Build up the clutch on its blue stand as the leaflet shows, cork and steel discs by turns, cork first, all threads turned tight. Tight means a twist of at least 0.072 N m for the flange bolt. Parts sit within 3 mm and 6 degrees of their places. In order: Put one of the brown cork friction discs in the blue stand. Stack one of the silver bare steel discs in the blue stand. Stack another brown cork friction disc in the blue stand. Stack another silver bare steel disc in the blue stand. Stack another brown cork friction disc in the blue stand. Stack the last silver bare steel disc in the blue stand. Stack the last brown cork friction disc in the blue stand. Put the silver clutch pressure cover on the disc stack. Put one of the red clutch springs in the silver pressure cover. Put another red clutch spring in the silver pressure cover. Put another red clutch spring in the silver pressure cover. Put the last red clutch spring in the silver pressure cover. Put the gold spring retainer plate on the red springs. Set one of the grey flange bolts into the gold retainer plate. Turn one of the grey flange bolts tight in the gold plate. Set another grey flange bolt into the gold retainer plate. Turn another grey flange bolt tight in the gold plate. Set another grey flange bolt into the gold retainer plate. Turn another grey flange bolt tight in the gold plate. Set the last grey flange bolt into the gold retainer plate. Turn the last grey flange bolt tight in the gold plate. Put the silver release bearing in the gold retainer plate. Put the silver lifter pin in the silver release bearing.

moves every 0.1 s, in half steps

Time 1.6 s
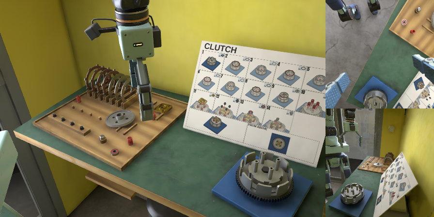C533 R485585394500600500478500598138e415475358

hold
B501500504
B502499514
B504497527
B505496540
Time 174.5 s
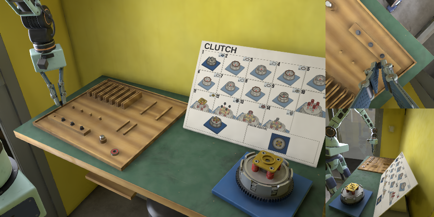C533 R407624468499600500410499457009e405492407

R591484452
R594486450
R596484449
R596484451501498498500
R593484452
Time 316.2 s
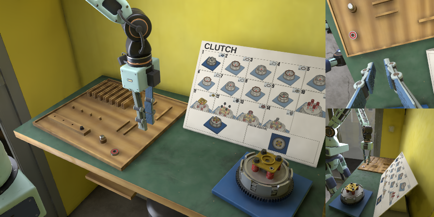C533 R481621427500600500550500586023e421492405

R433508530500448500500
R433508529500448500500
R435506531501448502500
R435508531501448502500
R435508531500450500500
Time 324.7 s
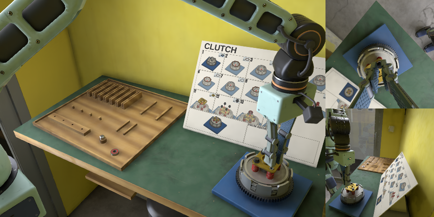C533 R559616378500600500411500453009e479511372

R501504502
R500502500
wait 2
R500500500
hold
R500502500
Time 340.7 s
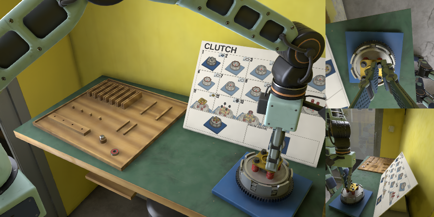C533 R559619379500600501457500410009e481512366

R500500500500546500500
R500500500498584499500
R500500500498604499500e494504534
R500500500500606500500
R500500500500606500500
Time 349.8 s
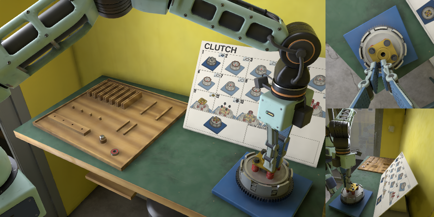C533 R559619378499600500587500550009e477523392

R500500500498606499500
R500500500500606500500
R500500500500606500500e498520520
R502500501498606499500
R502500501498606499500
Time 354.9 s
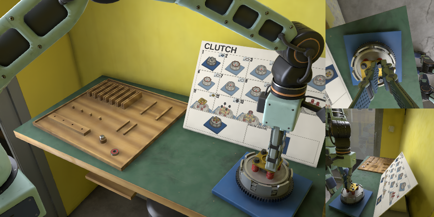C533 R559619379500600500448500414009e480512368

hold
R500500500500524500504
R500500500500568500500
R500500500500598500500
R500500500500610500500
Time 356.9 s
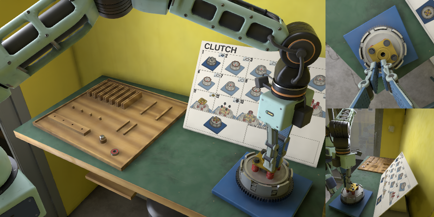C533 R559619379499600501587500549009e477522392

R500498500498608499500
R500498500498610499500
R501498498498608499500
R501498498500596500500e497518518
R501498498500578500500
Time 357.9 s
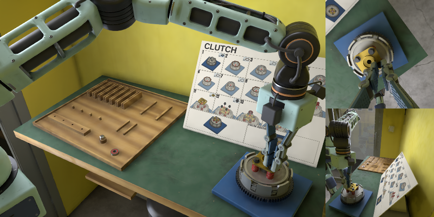C533 R559619378499600501551501414009e477530399

hold
R500498500498506499500
hold
hold
R500498500500500500510
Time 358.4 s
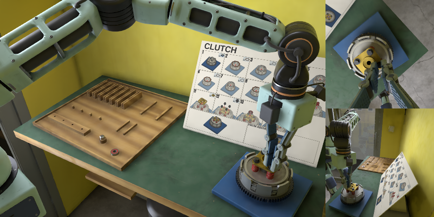C533 R559619379499600500547500411009e476530399

R500498500500500500509
hold
hold
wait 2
R500492500
R498484499500498500521
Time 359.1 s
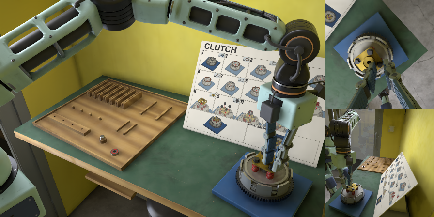C533 R560618378500600500547500412018e476530399

R491478504500492500500
R481476507502486501500e482482511
R469482514500474500500
R456490521500462500500
R447500524500452500500
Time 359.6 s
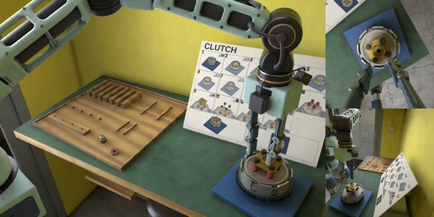C533 R551613382500600500567500426039e470523403

R443508525500448500500
R442512527499448502500
R442510527499448502500
R440510526499446502500
R440510526500446500500e455470512
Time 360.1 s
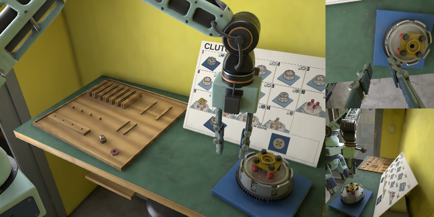C533 R535616389500600500595500468039e458513407

R440510528500446500500
R440510528499446502500
R440510526499446502500
R441510524499448502500
R438510526499446502500
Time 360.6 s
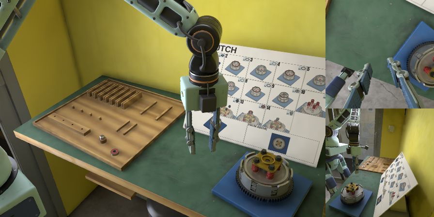C533 R519619396500600500598500518039e446504408

R440510528500446500500
R440510528500446500500
R440510526499448502500
R442510527499448502500
R442510527500448500500e469478491
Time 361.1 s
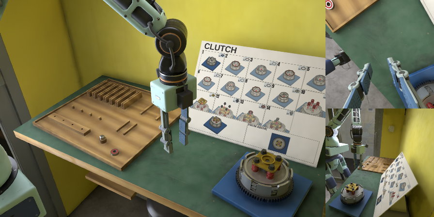C533 R502622404500600500576500565039e436496404

R440510526500446500500e469480491
R440510526499446502500
R440510528499446502500
R440510526500448500500
R440510526500448500500
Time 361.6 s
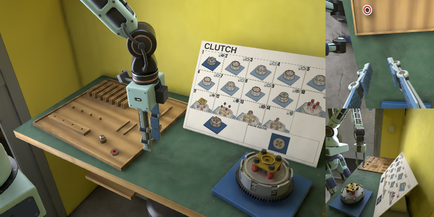C533 R486625411501600500535500594039e428490401

R440512526499446502500
R440512528501446502500
R440510526501448502500
R440510526500448500500
R440510528500448500500
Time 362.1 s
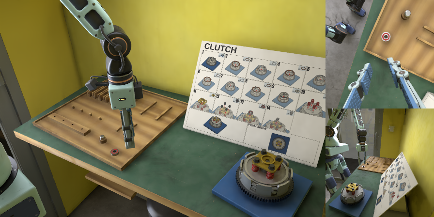C533 R469628418500600500484500599039e423487397

R443516525499452502500
R448524522499458502500
R456530521500470500500
R466532517502482501500
R478526510501492502500
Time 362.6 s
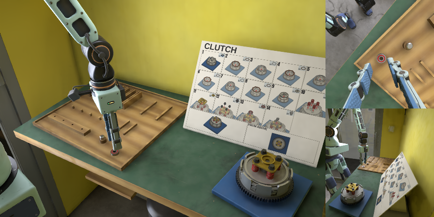C533 R457635424500600500456500590039e421488400

R488520505
R495510503500500500500
hold
hold
R501500498
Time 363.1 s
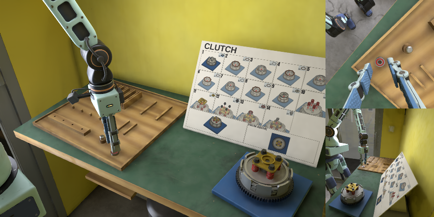C533 R456637424500600500456500590039e422489402

hold
R500504500
R500510500
R500516500
R500520500
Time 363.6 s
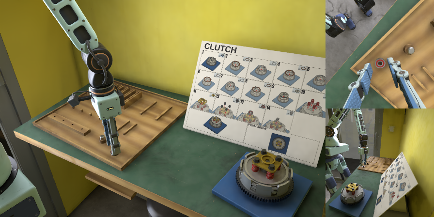C533 R456640424499600500456500590039e423491403

R502520501
R502518501
R499512502
R499506502
hold
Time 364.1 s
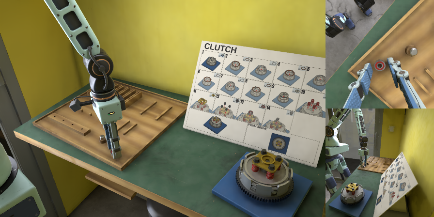C533 R456643424499600500456500590039e426493405

R500502500
R500500500501500498481
hold
hold
hold
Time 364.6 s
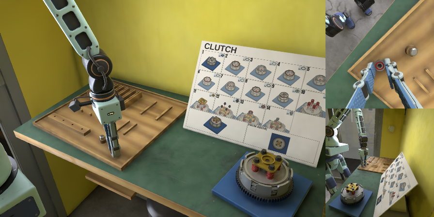C533 R456643424500600500456500590025e426493405

hold
hold
R500500500500500500495
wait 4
R500492500
R501478498e484488489
R502460499e473478480
R505446497499498502500e470472468
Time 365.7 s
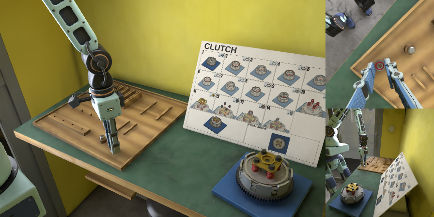C533 R456639424500600500456500590025e423490403

R521440492499496502500e478472462
R540442485500496500500
R563452477500494500500
R582462468498492499500
R592468464498490499500
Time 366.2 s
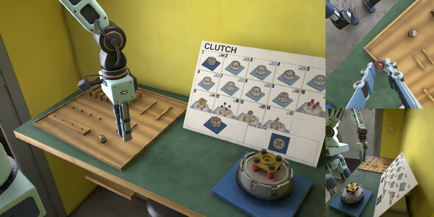C533 R470624419500600500451499587025e423484393

R594470465500490500500
R596470463500490500500
R594470463501490498500
R594470463499488498500
R594472463498488499500
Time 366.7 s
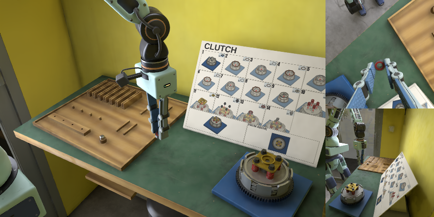C533 R496616409499600500442499582025e435486389

R596476463500490500500
R596480463501490498500e550522500
R596484463501490498500e551526502
R599490462501490498500
R599496460501490498500
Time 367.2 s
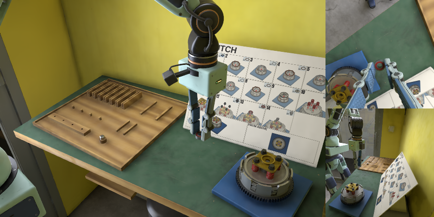C533 R522611399499600500434499575025e450493389

R599498462501488498500
R599496462501488498500
R599498462501490498500
R592506464501492498500
R577514470501492498500
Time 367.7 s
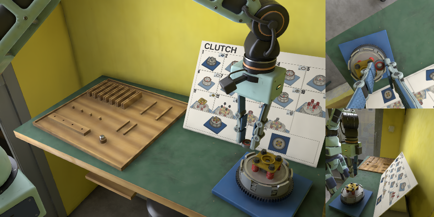C533 R549611389499600501427499569025e469506384

R559520477
R540524485501498498500
R523520492
R511516497
R504508501
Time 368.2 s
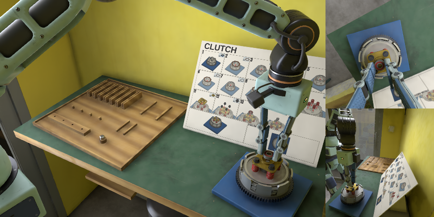C533 R559616385499600501425499567025e477515382

hold
hold
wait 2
R500502500
R500504500
R498506499
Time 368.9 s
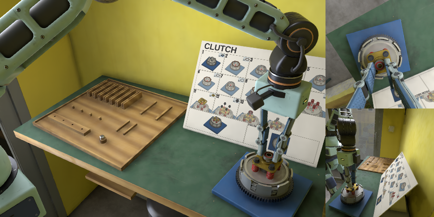C533 R559617385499600501425499567025e478515382

hold
hold
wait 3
R502502501
R502506501
R500508500
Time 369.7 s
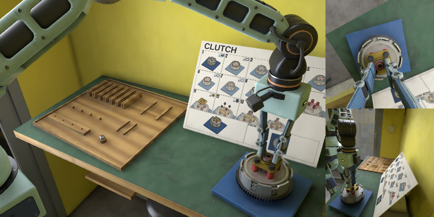C533 R559618385499600501425499567025e478515382

R500508500
R500500500
hold
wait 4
R500498500
R500496500
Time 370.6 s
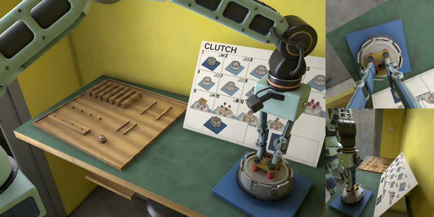C533 R559618385499600501425499567025e478515382

R500494500
hold
R500498500
hold
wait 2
R500504500
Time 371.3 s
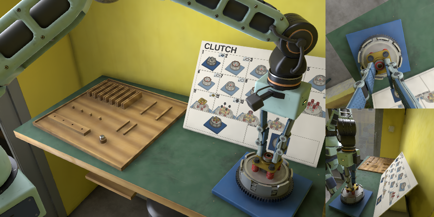C533 R559617385499600501425499567025e478515382

R500508500
R500508500
R500508500
R500500500
hold
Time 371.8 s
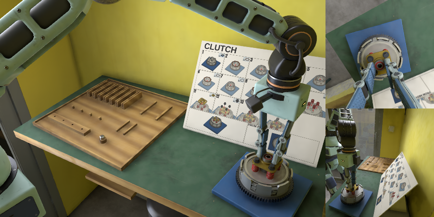C533 R559618385500600501425499567025e478515382

hold
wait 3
R500498500
R500496500
R500494500
R500494500
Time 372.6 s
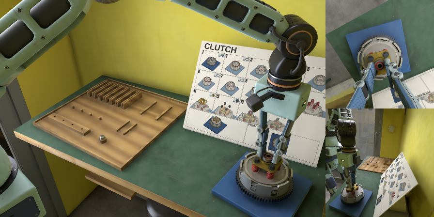C533 R559617385499600501425499567025e478515382

hold
hold
hold
R500502500
R500506500
R500508500
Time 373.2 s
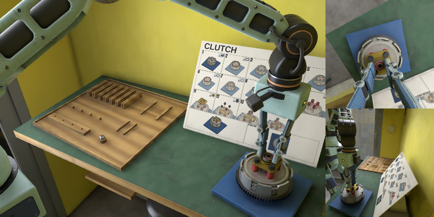C533 R559618385499600501425499567025e478515382

R500508500
R500508500
R500500500
hold
hold
hold
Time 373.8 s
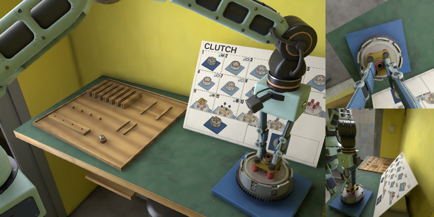C533 R559618385499600501425499567025e478515382

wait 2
R500498500
R500496500
R500494500
R500494500
hold
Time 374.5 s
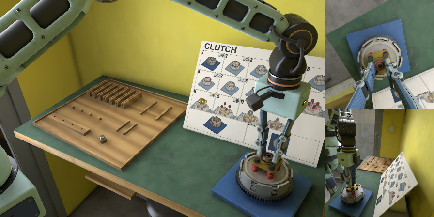C533 R559617385499600501425499567025e478515382

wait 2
R500502500
R500504500
R500508500
R500508500
R500508500
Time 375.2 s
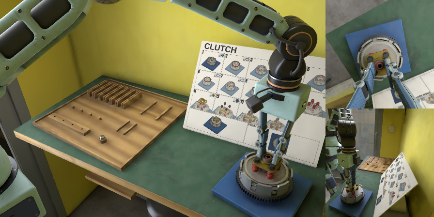C533 R559618385499600501425499567025e478515382

R500500500
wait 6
R500502500
R500504500
R500506500
R500508500
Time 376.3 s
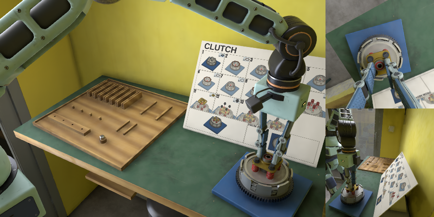C533 R559618385500600501425499567025e478515382

hold
R500506500
hold
R502506501
R501506498
R499506498
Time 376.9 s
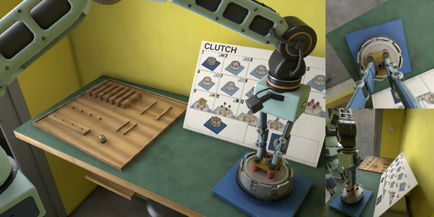C533 R559619385500600501425499567025e478516382

hold
hold
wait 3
R497506495
hold
R496508499
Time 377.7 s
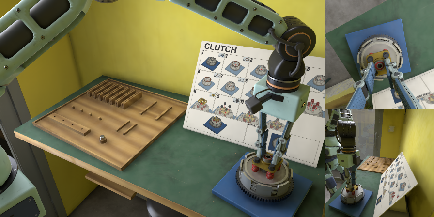C533 R559618385500600501425499567025e478515382

R496508499
hold
R498506501
hold
R499508502
R501508502
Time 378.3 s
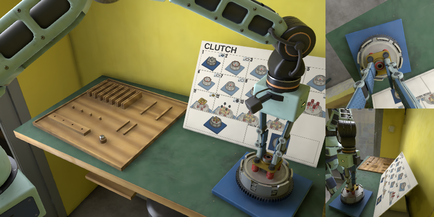C533 R559619385500600501425500567025e478515382

R501506502
R500506500
hold
hold
R500506500
hold
R500508500
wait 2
R500506500
R502506499
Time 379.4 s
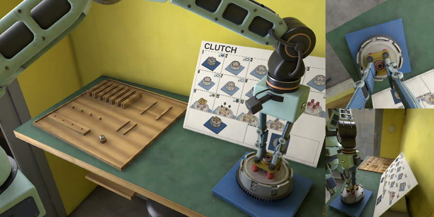C533 R559619385500600501425499567025e478516382

R501506498
R499506498
R499506498498500499500
R498506499
hold
